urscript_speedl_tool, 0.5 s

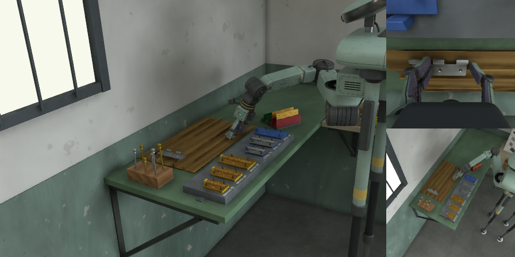R 140 738 1721, -35 90 24, -57 0 -82, 84. Base. Camera 768, -2 38 92, 100 6 0

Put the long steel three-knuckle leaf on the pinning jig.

speedl(in_tool([0.000, 0.000, 0.001, 0.00, 0.00, 0.00]), a=5)
rq_move(114)
set_base([0.000, 0.000, 0.000])
